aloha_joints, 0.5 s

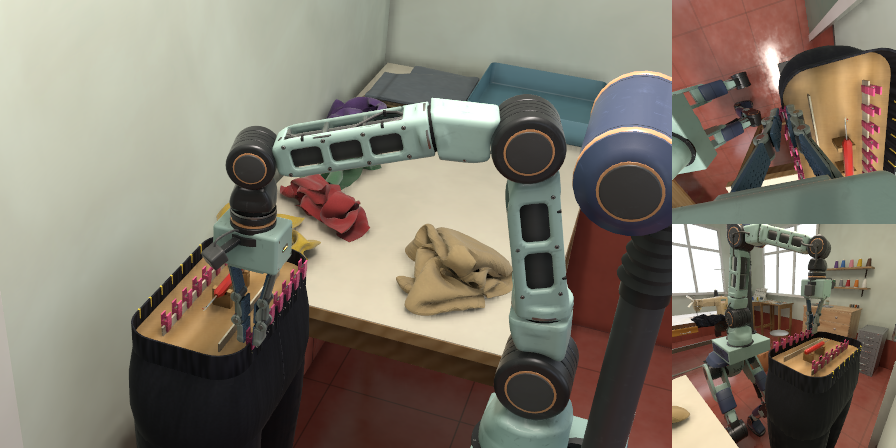R joints -1 6 14 100 -2 74 104, 433 103 1021, 0 0 -100, 100 4 0, 11. Torso joints 236. Base. Camera -48 1117 1868, 29 -81 -51, -93 -37 6
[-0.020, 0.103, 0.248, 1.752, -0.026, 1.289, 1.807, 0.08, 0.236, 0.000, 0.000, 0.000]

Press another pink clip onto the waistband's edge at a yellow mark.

[-0.020, 0.100, 0.247, 1.736, -0.025, 1.309, 1.806, 0.18, 0.236, 0.000, 0.000, 0.000]
